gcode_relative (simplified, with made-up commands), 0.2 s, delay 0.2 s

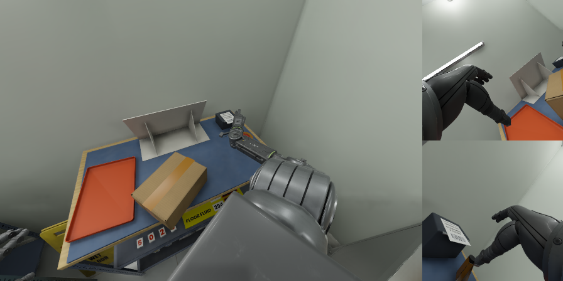R 420 -694 1005, 35 -71 -61, 27 -54 79, 81, tips 13 -10 103, 20 87 105, 5 89 105, -8 34 56, -18 32 50. L 428 148 1142, 50 -60 -63, -42 47 -78, 81, tips 13 11 103, 18 -89 104, 3 -90 105, -11 -90 102, -24 -88 86. Base. Head -51 45. Camera 103 -64 1522, 44 -55 -71, -78 -63 0

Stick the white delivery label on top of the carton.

T1 G91 G1 X5.3 Y-5.6 Z-7.3 A0.0 B0.0 C0.0 S53.7
T1 M100 (thumb) 0.1 5.8 0.2
T1 M100 (index) -0.1 -1.4 0.4
T1 M100 (middle) 0.0 -6.9 0.0
T2 G91 G1 X0.0 Y0.0 Z0.0 A0.0 B0.0 C0.0 S80.0
